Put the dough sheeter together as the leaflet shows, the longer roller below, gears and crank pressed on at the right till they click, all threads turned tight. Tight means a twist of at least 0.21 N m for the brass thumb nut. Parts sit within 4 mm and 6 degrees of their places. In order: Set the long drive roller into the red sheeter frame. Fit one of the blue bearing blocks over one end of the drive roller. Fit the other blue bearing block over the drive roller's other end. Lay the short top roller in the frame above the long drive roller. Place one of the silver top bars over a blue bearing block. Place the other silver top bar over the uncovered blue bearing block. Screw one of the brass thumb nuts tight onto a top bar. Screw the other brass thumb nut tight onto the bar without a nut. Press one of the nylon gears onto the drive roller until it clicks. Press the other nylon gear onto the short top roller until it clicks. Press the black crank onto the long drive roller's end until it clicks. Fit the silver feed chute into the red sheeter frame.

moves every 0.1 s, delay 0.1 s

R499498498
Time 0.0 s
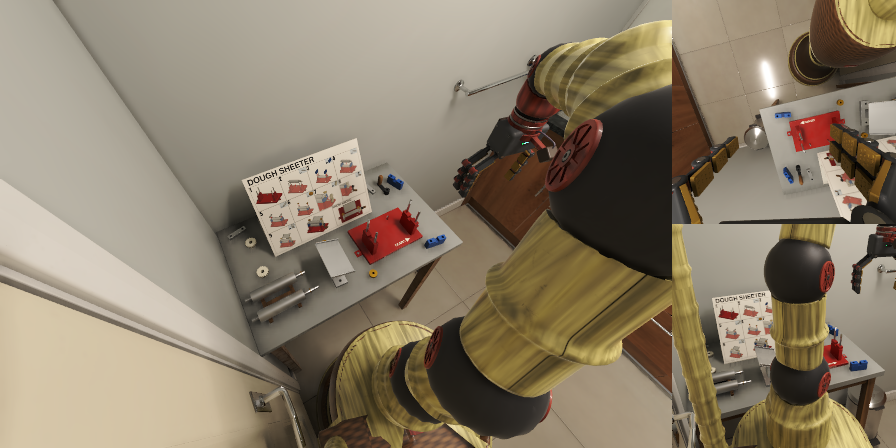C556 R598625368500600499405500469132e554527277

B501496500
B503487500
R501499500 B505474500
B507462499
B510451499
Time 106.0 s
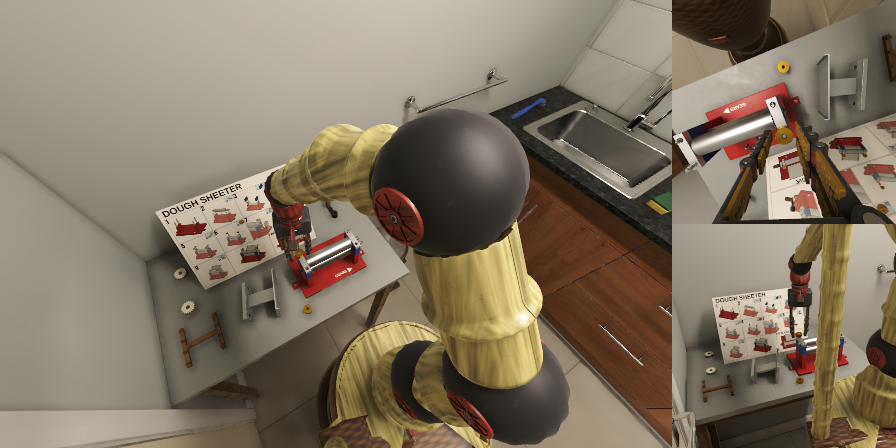C555 R478675347501600500404501471038e527536286

R502498499500445500500
R502498499500445500500
R501498499500445500500
R501498500500445500500
R501499500500445500500
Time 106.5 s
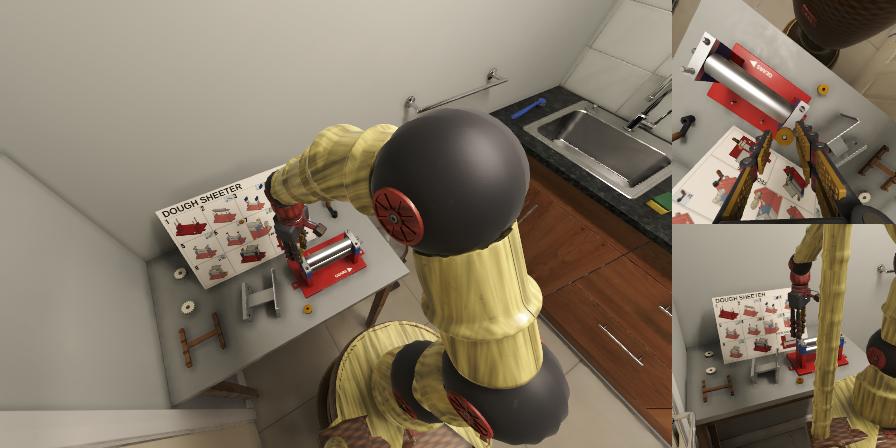C555 R478675347501600499471500404038e527536286

R501499499500446500500
R501499499500446500500
R502498499500445500500
R502498499500445501500
R501498499500445501500
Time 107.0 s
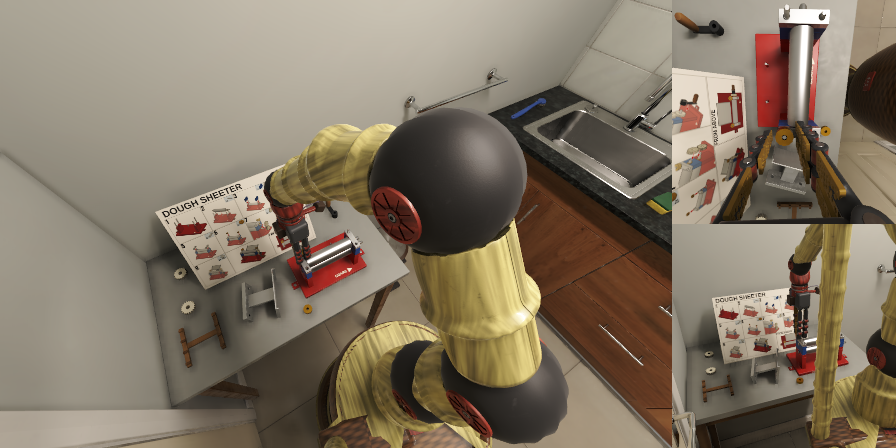C555 R478676347501600499563499422038e527536286

R501498500500445500500
R501498500500445500500
R501499499500445500500
R502499499500446500500
R502498499500459500500
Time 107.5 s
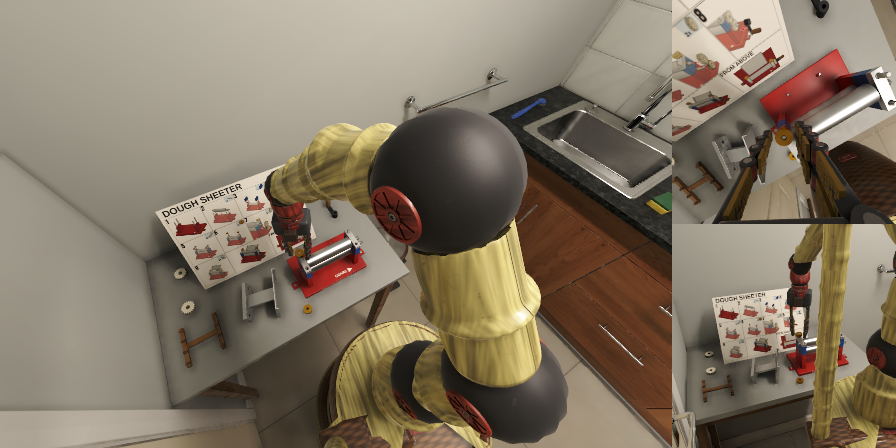C556 R478675347501600499600499509038e527536286

R501498499500480501500
hold
hold
R502498500500500500484
hold
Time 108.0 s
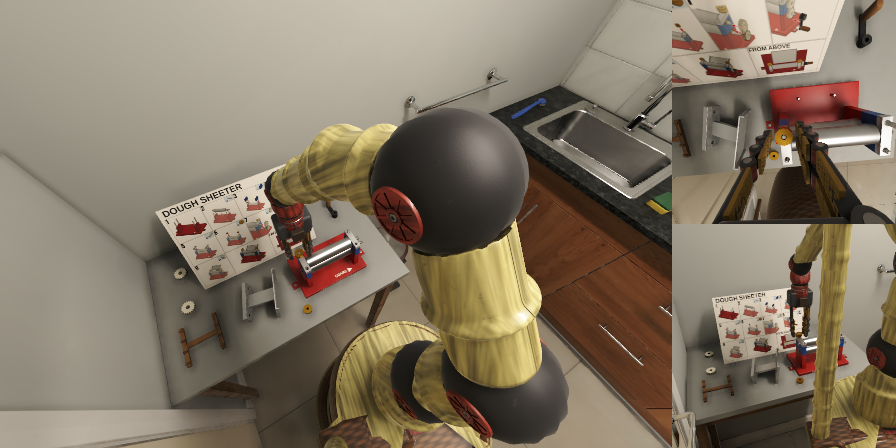C555 R478676347500600499590500544038e527536286

hold
hold
hold
hold
hold
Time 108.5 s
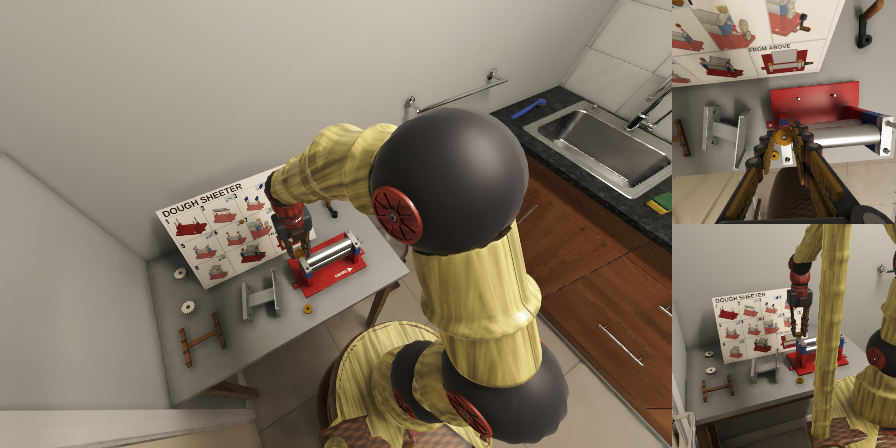C555 R478675347500600499590500545027e527536286

hold
R502498500500500500493
R502498500500514500504
R502499500500535500500
R502499499500550500500
R502499499500554499500
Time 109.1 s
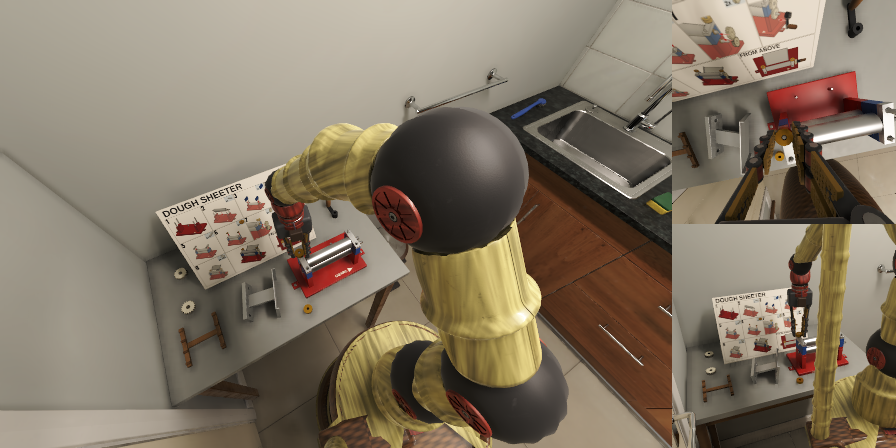C555 R478675348500600499597500524026e527536287

R502499499500555499500
R502499499500555500500
R502499499500555500500
R502499499500555500500
R501499499500555500500
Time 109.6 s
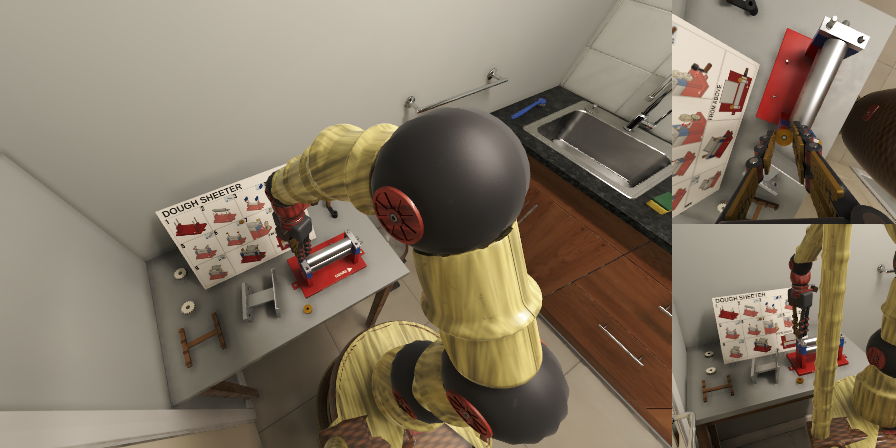C555 R478676347500600499575499434026e527536286

R501499499500555500500
R501499500500555500500
R501499500500555500500
R501499500500555500500
R501499500500555500500
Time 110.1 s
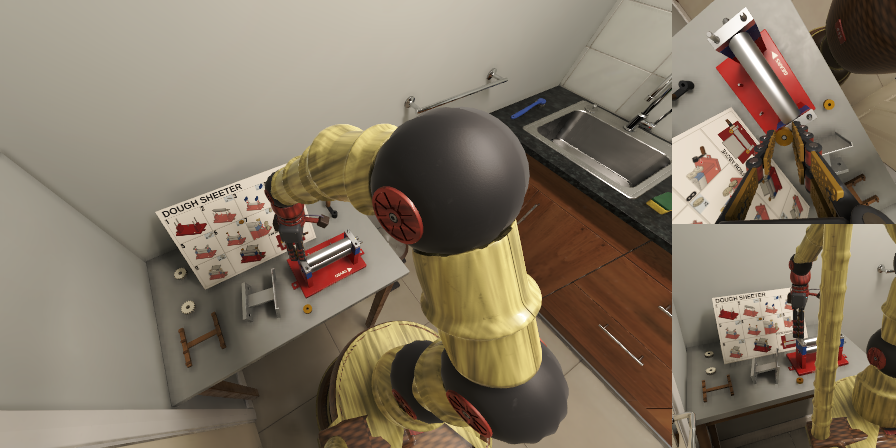C555 R478676347501600500477500403026e527536287

R501499500500555500500
R501499500500555500500
R501499501500555500500
R501499501500555500500
R501499501500555500500
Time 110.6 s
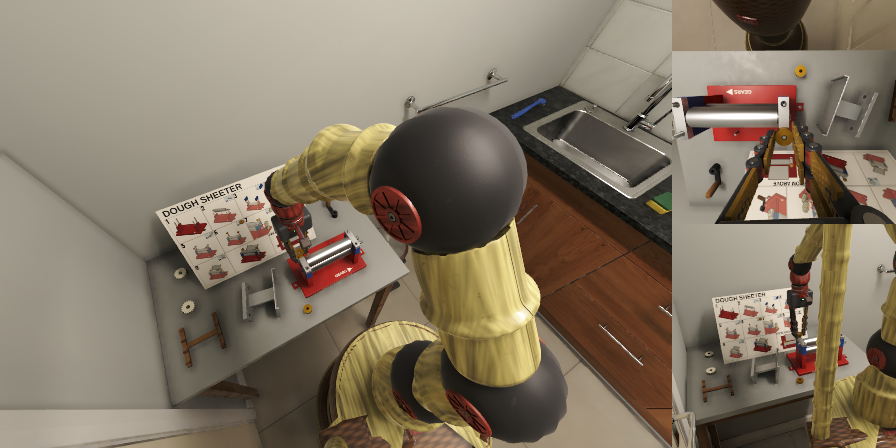C555 R478676347501600499410501456026e526536287

R501499501501555500500
R501499501501555500500
R502499501501555500500
R502499501501555500500
R502499501501555500500
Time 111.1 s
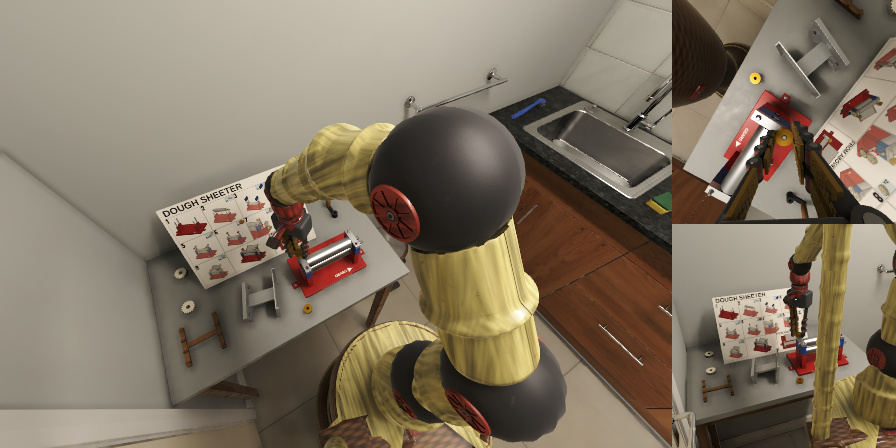C555 R478676347501600499413501549026e527536287

R502499501501555500500
R502499501501555500500
R502499501500555500500
R503499501500555500500
R503499501500555499500
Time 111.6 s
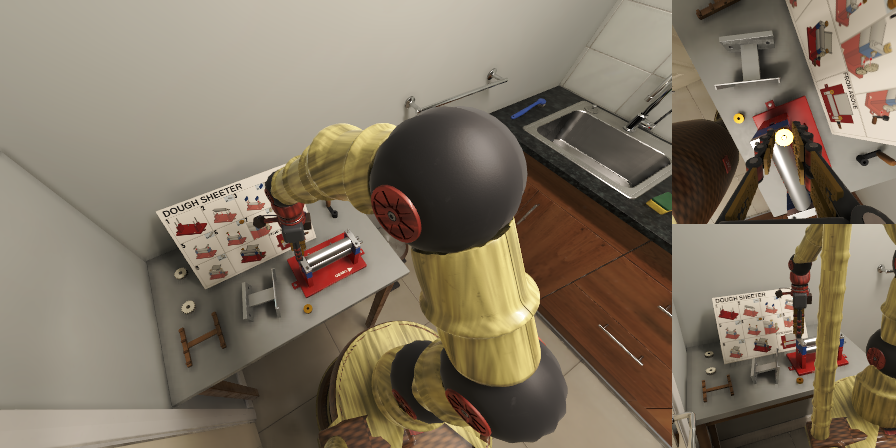C555 R478676348500600499492501600026e527536287

R503499500500554499500
R503499500500541499500
R503499500500520500500
hold
hold
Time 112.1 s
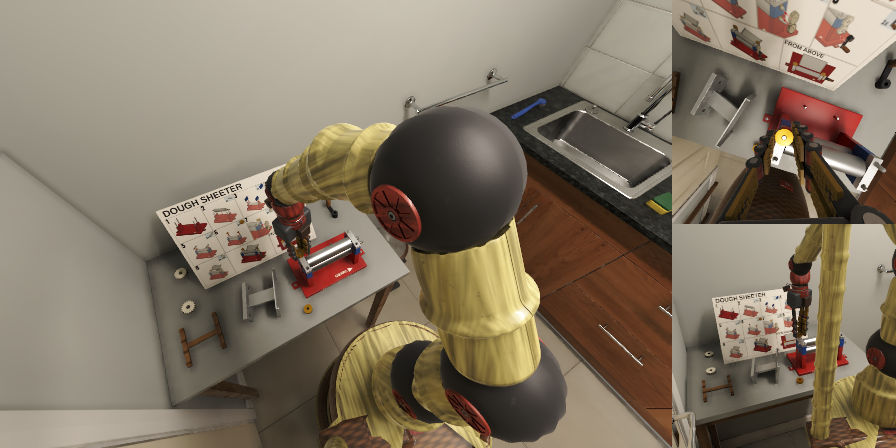C555 R478676348500600499563501578026e527536287

R501498499500500500500
hold
hold
hold
R502498499500499500512
hold
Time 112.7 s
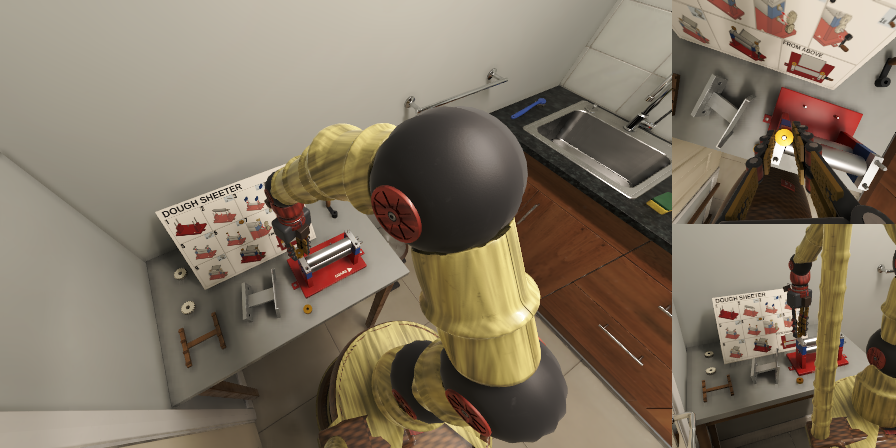C556 R477676347500600499564501577026e527536286

R502498499500500500500
hold
hold
R501499500
R501499500500497500500
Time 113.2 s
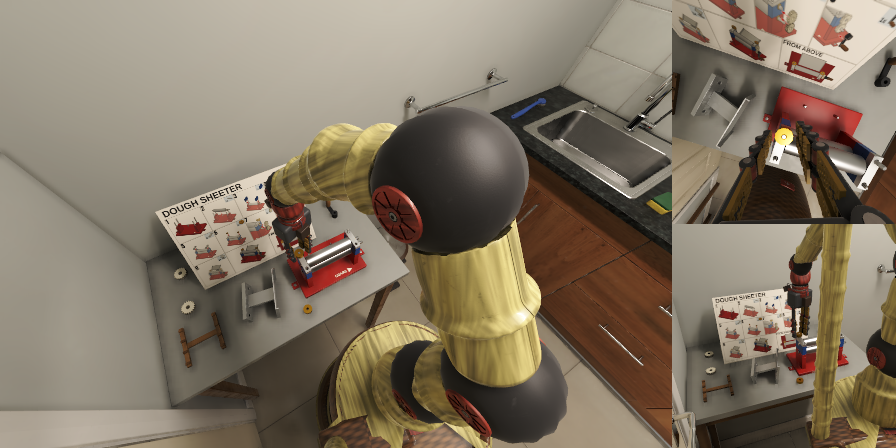C555 R478676347500600499563501577038e527536286

R501499500501480500500
R502498500501461500500
R502498499500449500500
R502499499500446500500
R501499499500445500500
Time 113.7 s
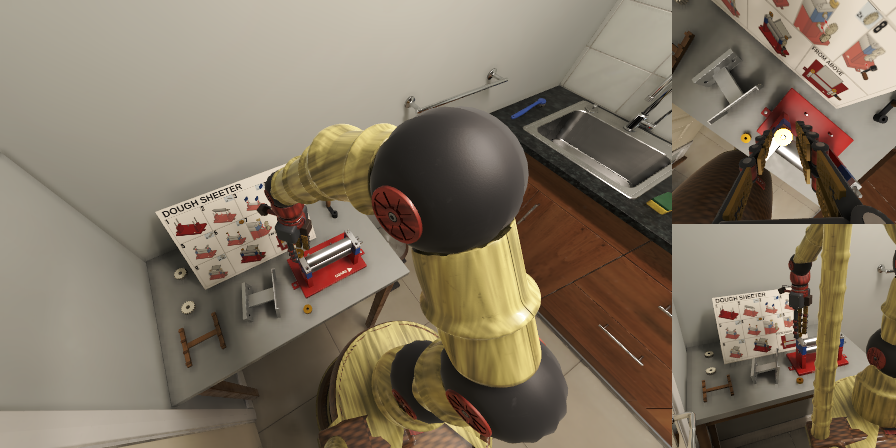C555 R478676347501600499522500597039e527536286

R501498499500445500500
R501498499500445500500
R502499500500445500500
R502499500500445500500
R502498500500445500500
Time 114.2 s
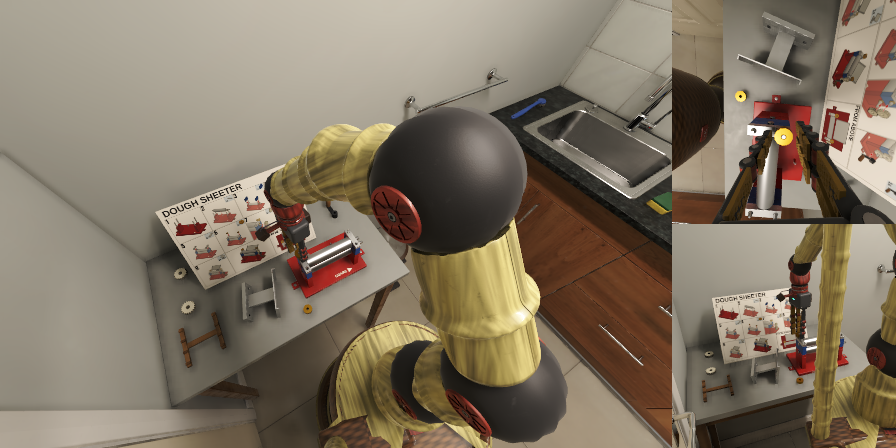C555 R478676347501600500432501573038e527536287

R501498499500446500500
R501498499500446500500
R501499499500445500500
R502498499500445500500
R502498499500445500500
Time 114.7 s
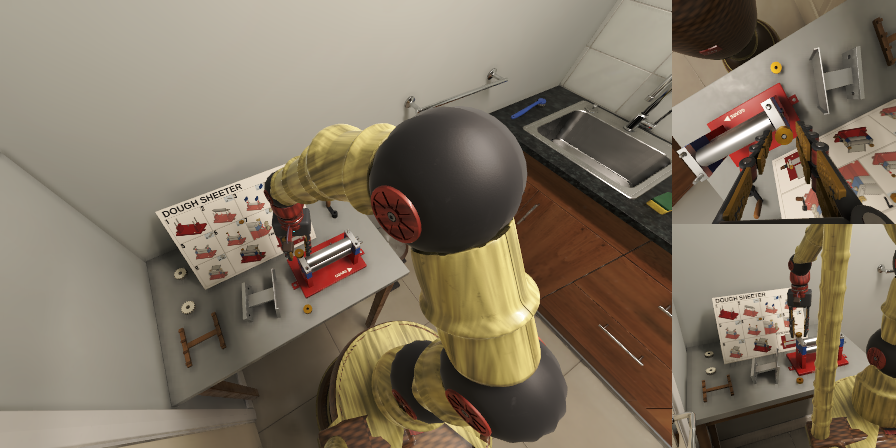C555 R478676347501600500401501484038e527536286

R501498500500446500500
R501499500500446500500
R501499499500445500500
R501499499500445500500
R501498499500445500500
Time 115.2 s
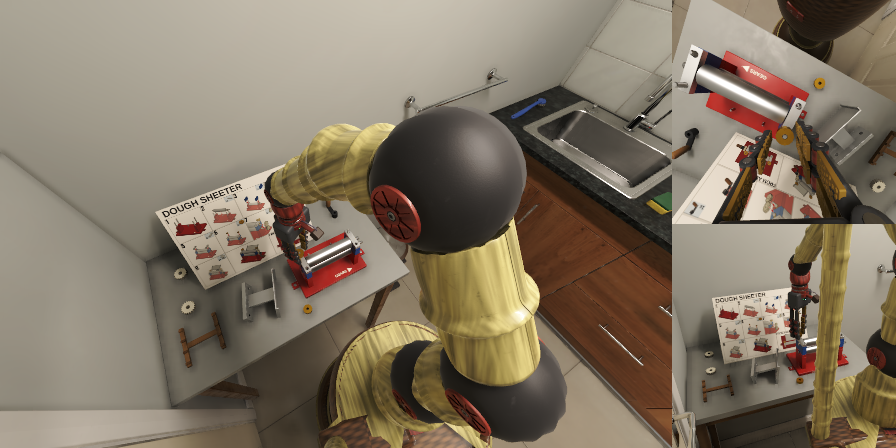C556 R478676347501600500457500410038e527536286

R502498499500445500500
R502498500500445500500
R501499500500446500500
R501499499500446500500
R501498499500445500500
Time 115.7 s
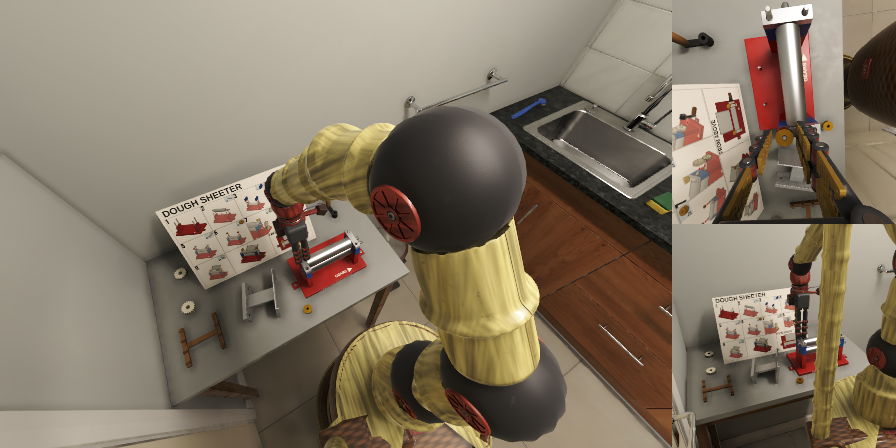C555 R478676348501600499551499414038e526536287

R502498499500445501500
R501498499500445501500
R502499499500446500500
R501498500500446500500
R501498500500448500500
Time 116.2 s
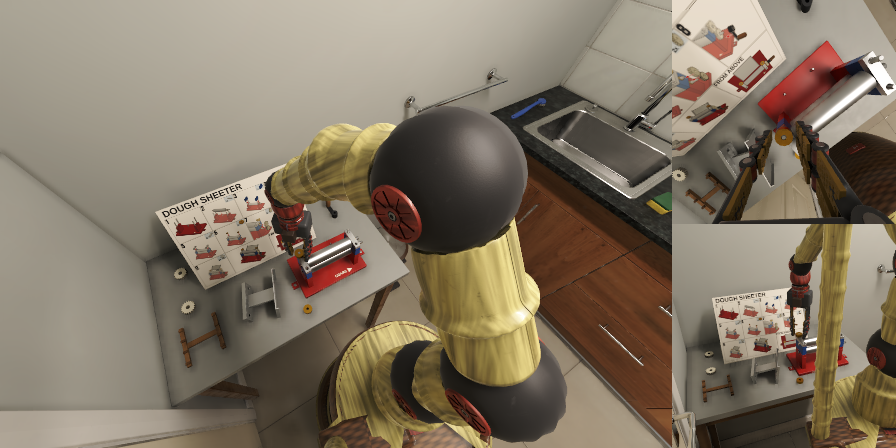C555 R478676347501600499600499494039e526536287

R501498499500465500500
R502499499500485500500
hold
hold
R501498499500500500484
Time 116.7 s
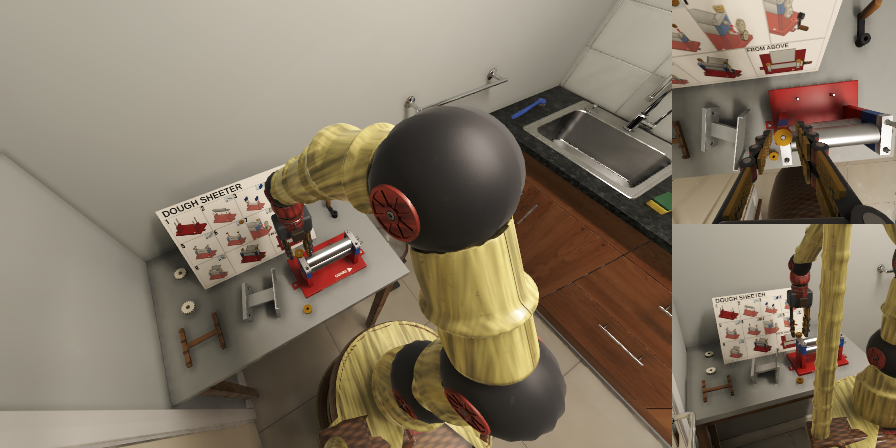C555 R478676347501600499590499543039e526536287

hold
hold
hold
hold
hold
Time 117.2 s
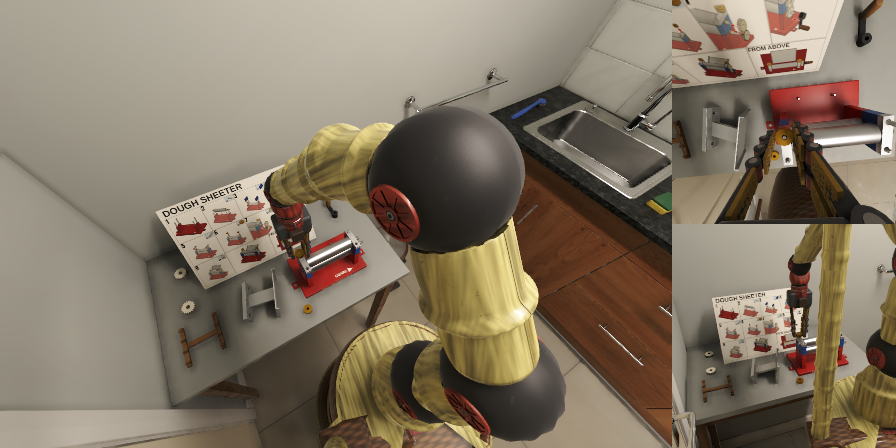C555 R478676347501600499590499543027e527536287

R503498500500500500492
hold
R503498500500503500500
R503498500501520500500
R503498500501540500500
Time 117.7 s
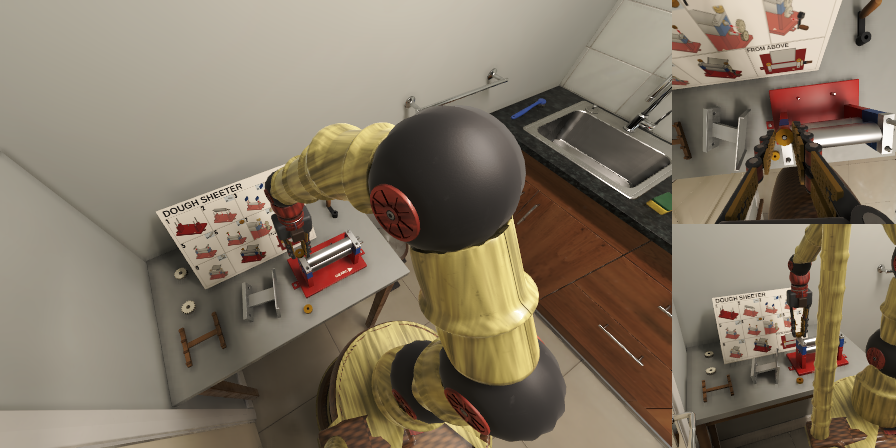C555 R478676347501600499592500540027e527536287

R503498500500552500500
R502498500500555500504
R502498500500555500500
R502498500500555500500
R502498499500556500500
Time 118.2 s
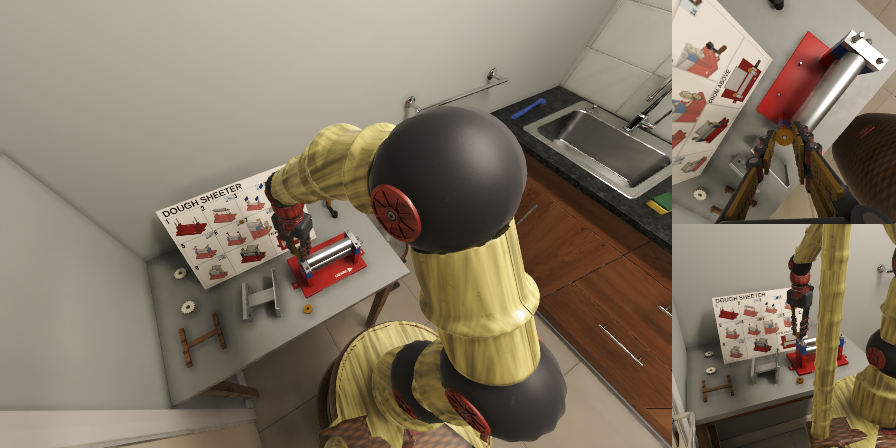C555 R478676347500600499588499453027e527536287

R502498499500556500500
R502498499500555500500
R502498499500555500500
R502498499500555500500
R502498499500555500500
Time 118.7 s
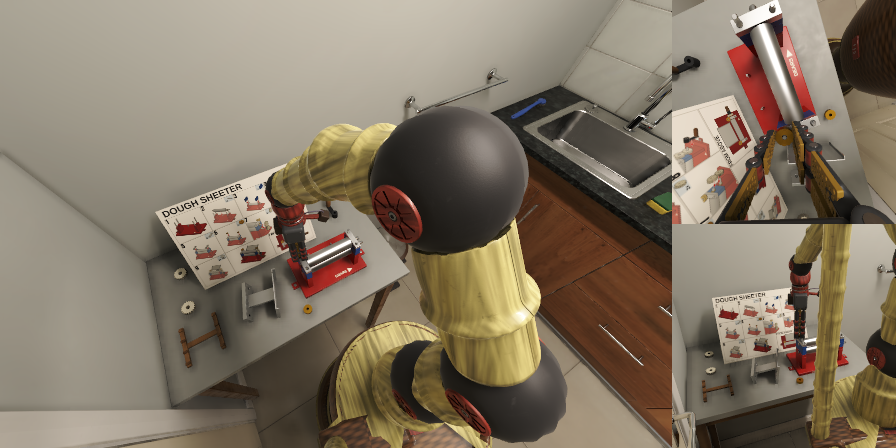C556 R478676347500600500509500400027e527536286

R501498499500555500500
R501498500500555500500
R501498500500555500500
R501498500500555500500
R501498500500555500500
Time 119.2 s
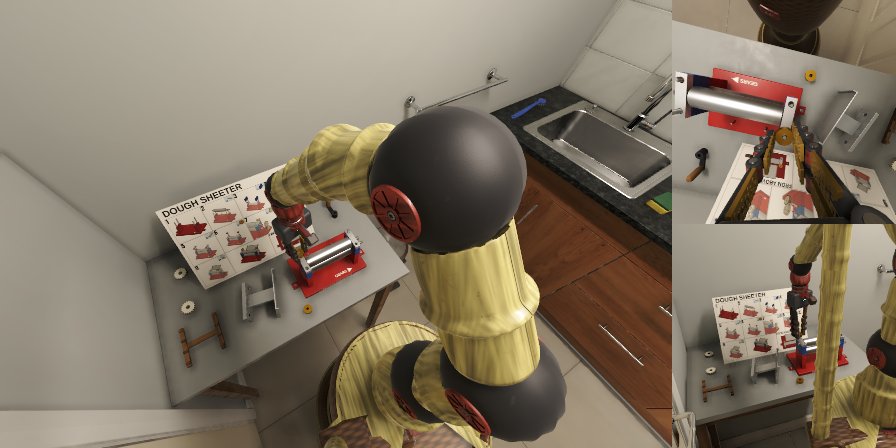C555 R478676347501600500423500436027e526536287

R501498500500554500500
R501498500500554500500
R501498500500555500500
R501498500501555500500
R501499501501555500500
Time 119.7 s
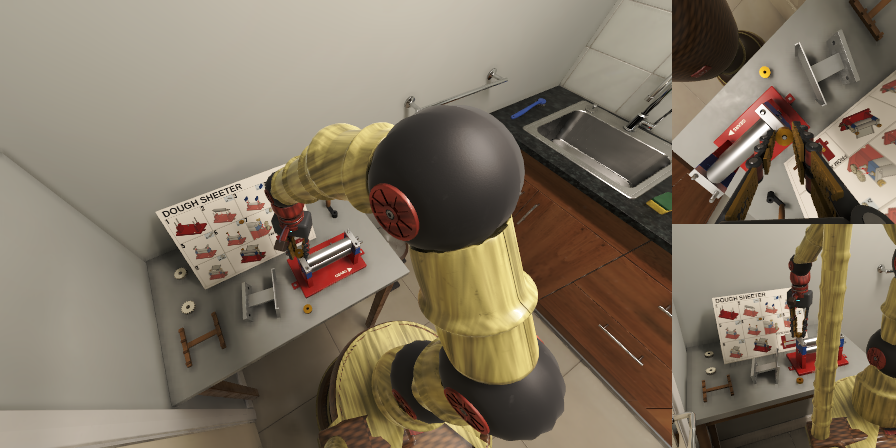C555 R478676347501600499404501528027e526536287

R501499501501555500500
R501499501500555500500
R501499501500555500500
R502499501501555500500
R502499501501554500500
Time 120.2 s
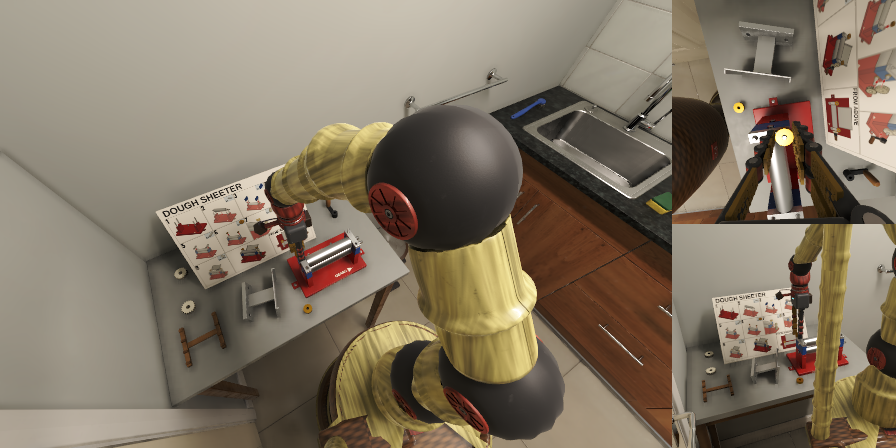C555 R478676347501600499469501595027e526536288

R502499501501554500500
R502499501501555500500
R502499501500553500500
R502499501500535500500
R502498501501515499500
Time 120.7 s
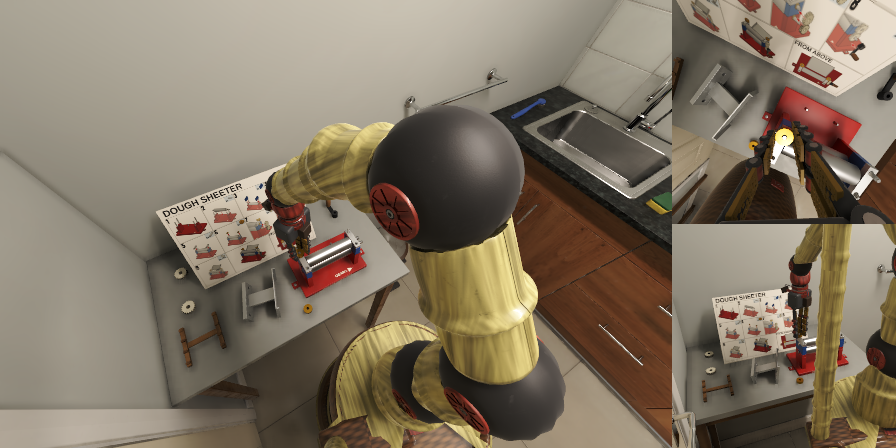C555 R478676348500600499559501581027e527536288

hold
hold
R501498499500500500500
hold
hold
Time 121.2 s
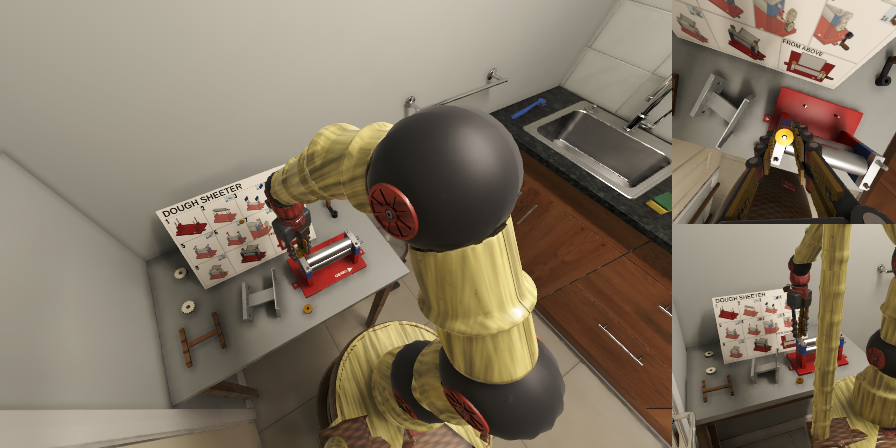C555 R478676347501600499564500577027e526536287

hold
R502498499500500500511
hold
hold
hold
hold
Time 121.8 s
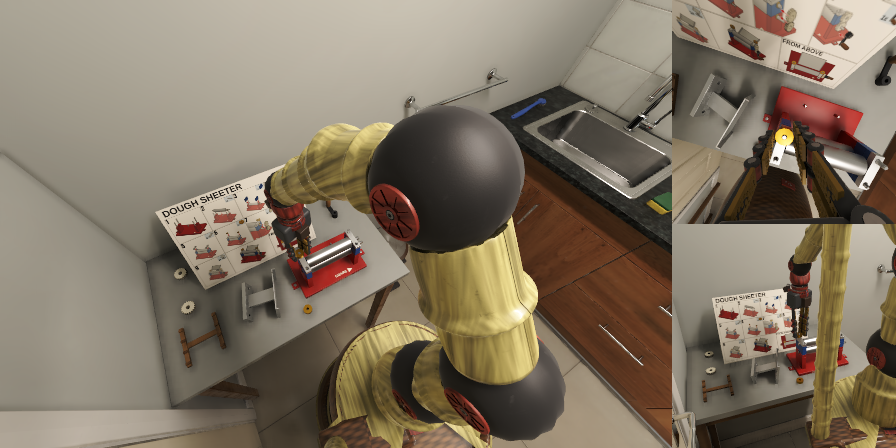C555 R478676347501600499564500577037e526536287

hold
R501499500500499500500
R501499500501483500500
R502499500501462500500
R502498500500449501500
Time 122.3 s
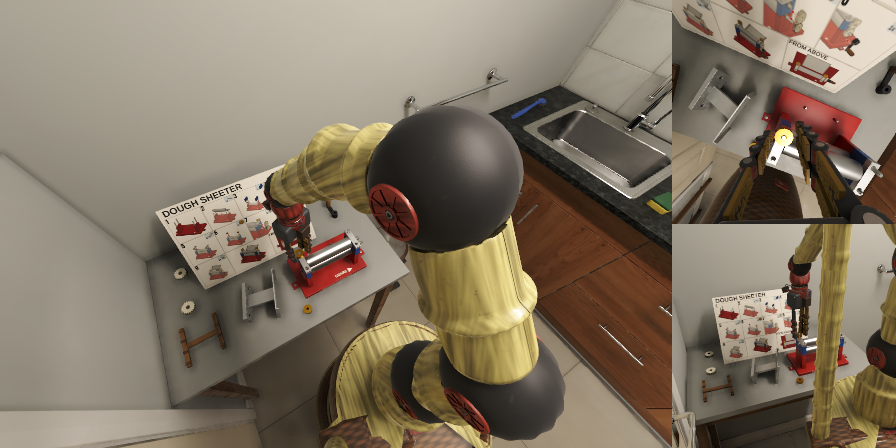C556 R478676347501600499551500586038e526536287

R502498500500446501500
R502498500500445500500
R501499499500445500500
R501499499500445500500
R501499499500445500500
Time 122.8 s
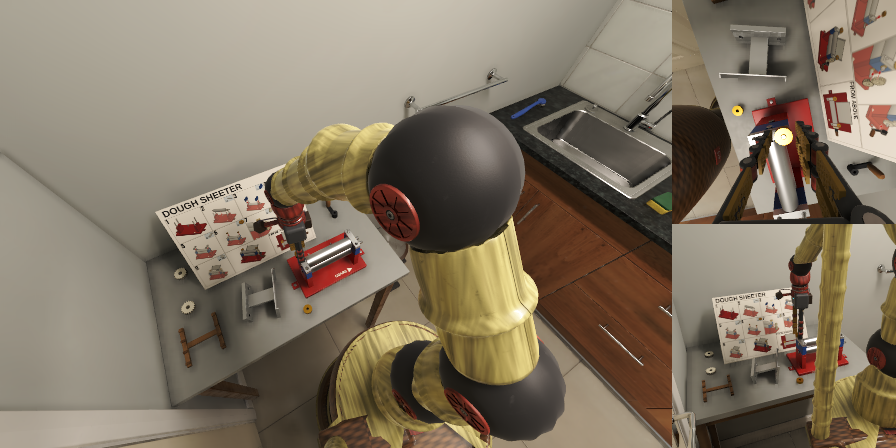C555 R478676347501600499459501591038e526536287

R502498499500445500500
R501498500500445500500
R501498500500445500500
R501498499500445500500
R502498499500445500500
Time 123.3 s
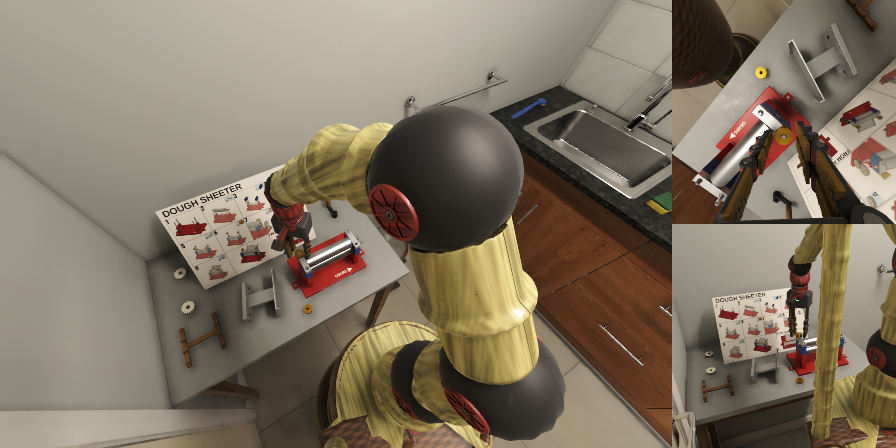C555 R478676347501600500401501516038e526536287

R502498499500445500500
R502499500500445500500
R501499500500445500500
R501499499500445500500
R501498499500445500500
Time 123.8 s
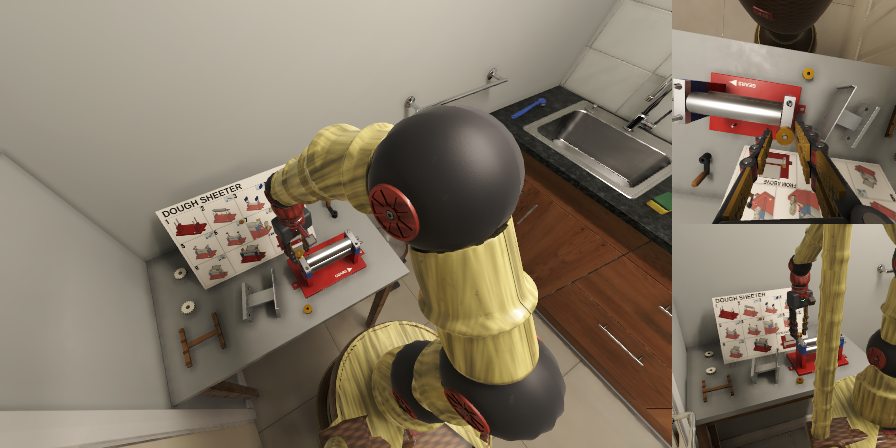C555 R478676347501600500432500427038e526536287

R501498499500445500500
R501498500500445500500
R502499499500445500500
R502499499500445500500
R501498499500445500500
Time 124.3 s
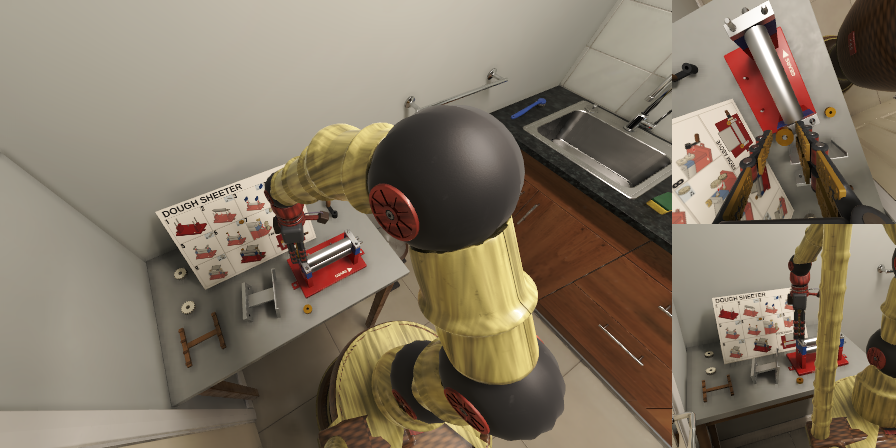C556 R478676347501600500523499403038e526536287

R501498500500445500500
R501498500500460500500
R502499499500482501500
R501498499500496501500
hold
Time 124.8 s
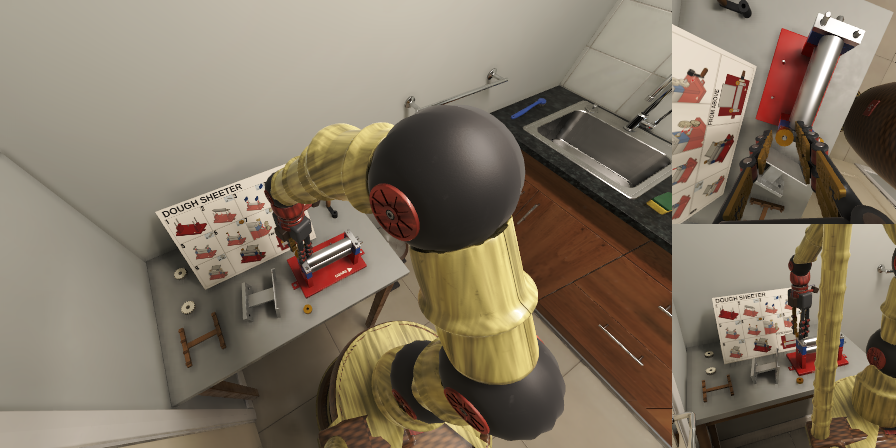C556 R478676347500600499577499436038e526536287

R501498499500500500462
hold
hold
hold
hold
hold
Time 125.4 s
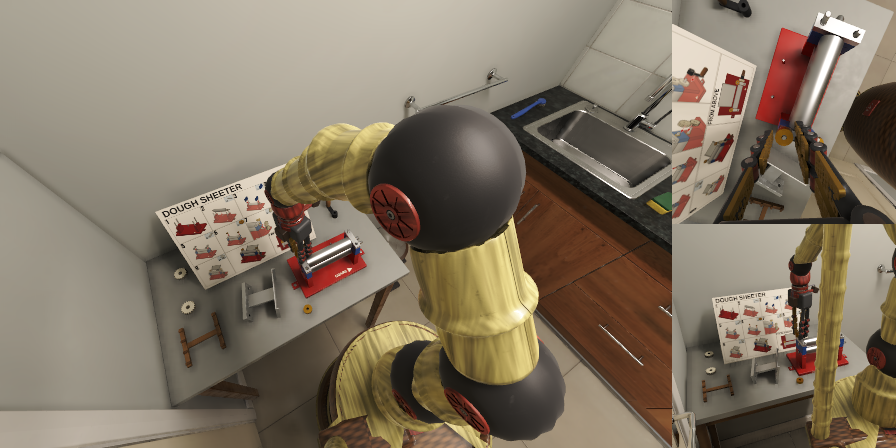C555 R478676347500600499577499437032e526536287

hold
hold
hold
hold
R502499499500501500500
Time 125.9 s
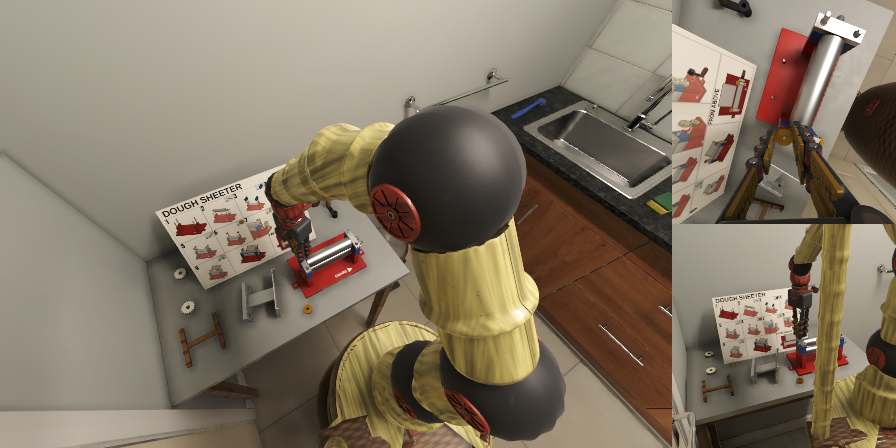C556 R478676347500600499577499437027e527536287

R502499499500516500500
R502499499500538500500
R502499499500553500500
R502499499500557500500
R501499499500558500500
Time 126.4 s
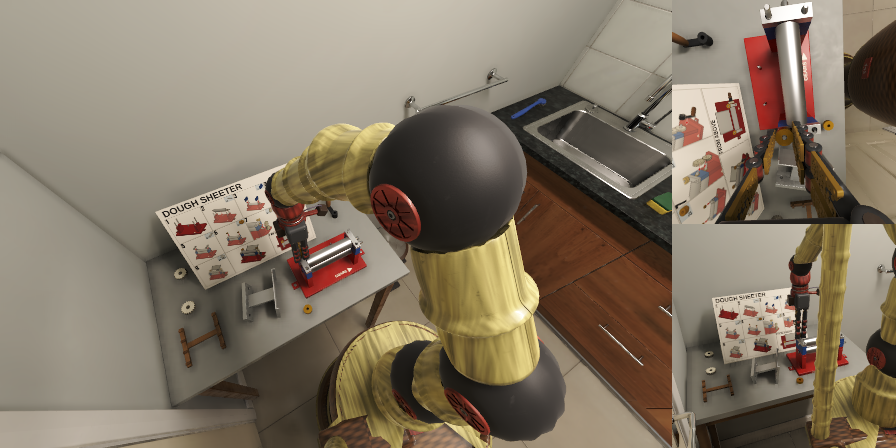C556 R478676347500600500533499406026e527536287

R501499499500558500500
R501499500500558500500
R501499500500557500500
R501499500500557500500
R501499500500558500500
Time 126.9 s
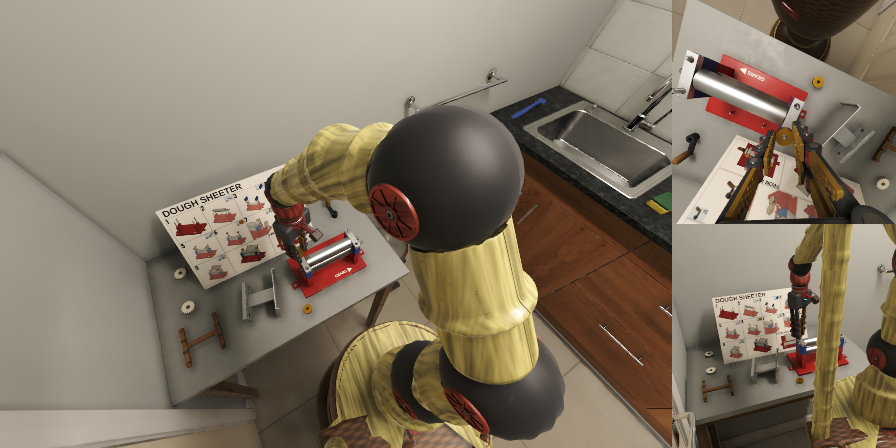C555 R478676347501600499437500423026e526536287

R501499500500558500500
R501499500500558500500
R501499500501558500500
R501499500501558500500
R501499501501557500500
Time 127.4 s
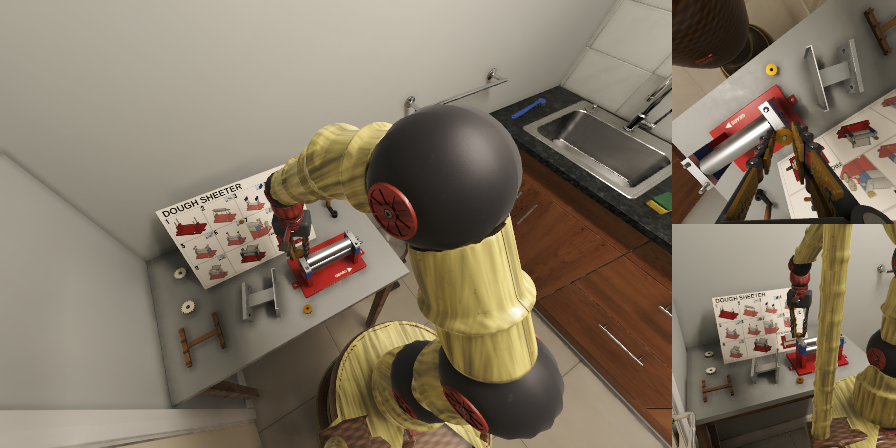C555 R478676347501600499403501525026e526536287

R501499501500557500500
R501499501501548500500
R501499501501535500500
R502499501501526500500
R502499501501524501500
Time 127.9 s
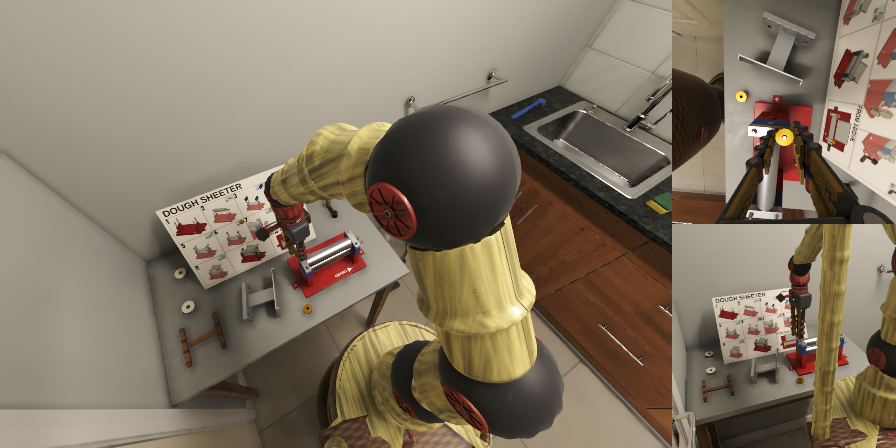C555 R478676348501600499446502584026e526536288

R502499501501524500500
R501499501501524500500
R502499501500517500500
hold
R502498501501502500500
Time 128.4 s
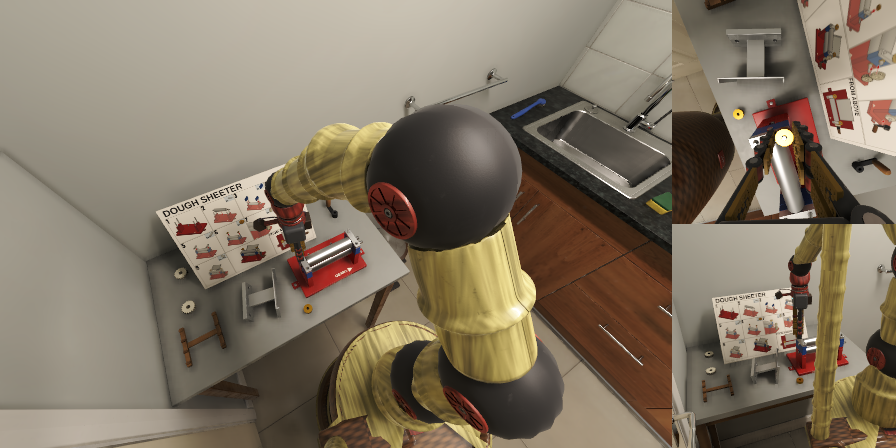C555 R478676348500600499475502597026e526536288

hold
hold
R502498501501507500500
R502498501501513500500
R503498501501510500500
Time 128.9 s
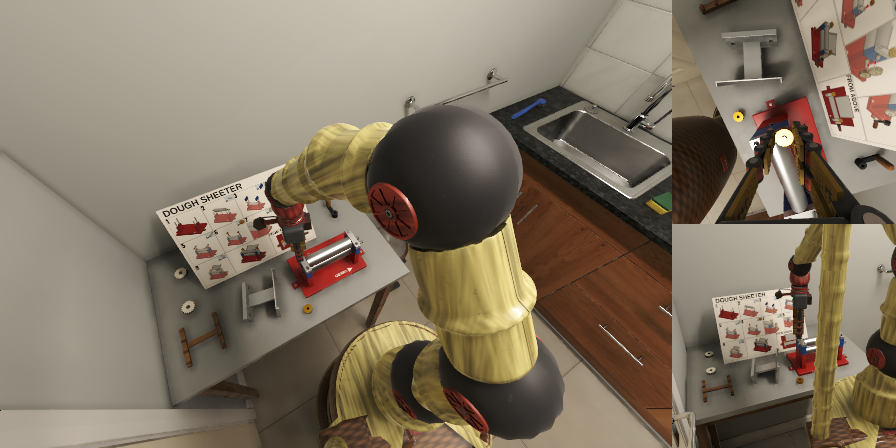C555 R478676347500600499484501599026e527536287

hold
hold
R502498499500500500500
hold
hold
hold
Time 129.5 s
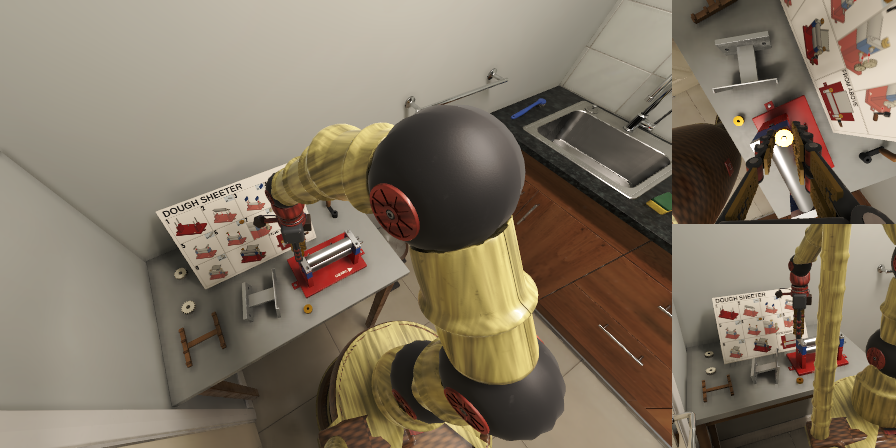C555 R478676347500600499487501599026e527536287

R501498499
hold
hold
hold
R501498499500500500516
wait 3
